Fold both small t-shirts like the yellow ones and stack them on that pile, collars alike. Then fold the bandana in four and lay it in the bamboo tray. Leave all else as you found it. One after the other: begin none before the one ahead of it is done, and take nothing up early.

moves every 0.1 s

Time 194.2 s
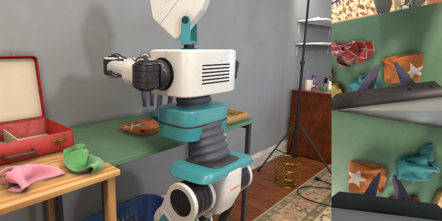C513 R476583655506600493573501568043e547518652 L498586619492598517426505433059e445523562

R502479502502500500503 L494483486498500500509
R504482504501500501500 L492485485
R505483505501499501503 L490487484498499500508
R506483506501499501500 L488487482
R507483506501500501503 L486487480499500501509
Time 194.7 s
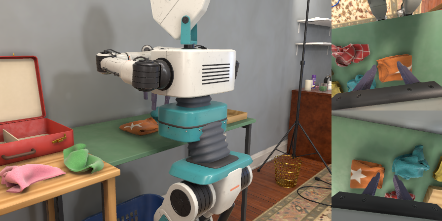C513 R478574657504600495573500568052e550513652 L493578610492599515427504432084e439519557

R509484507501501501500 L485488478498500501500
R511486509501500501500 L484489478498500500508
R512488510501500501500e513491501 L481491477498500500500e482500483
R512488510502500501505e513492501 L480492475498500500509e481501481
R513490510e513495501 L478493473
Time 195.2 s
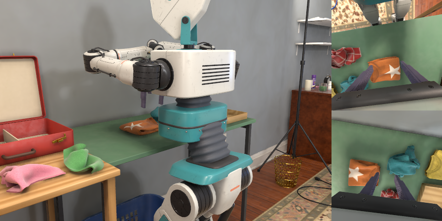C513 R484566662501600498573500568057e556510653 L483573597492599512426502432101e428518548

R515492512501500501503e514498502 L477494473499500501508e480493475
R516494512501500501500 L476497472498500501500e480493473
R515496511501500501500 L477498473
R509498507 L485499482
hold
